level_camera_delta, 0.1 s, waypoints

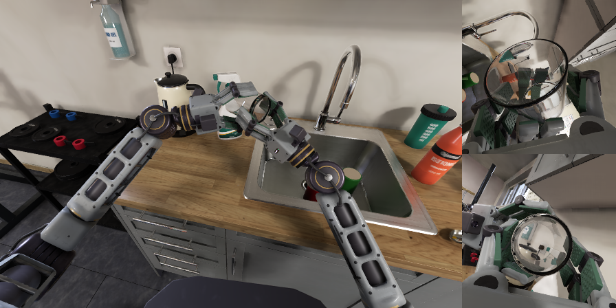R 59 249 456, -66 -40 64, 73 -13 67, 72. L 49 242 461, 98 -12 17, -11 -99 -7, 78. Camera 684, 0 66 75, 100 0 0

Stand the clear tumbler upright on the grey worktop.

R499499500500500500490 L500500499500499500485
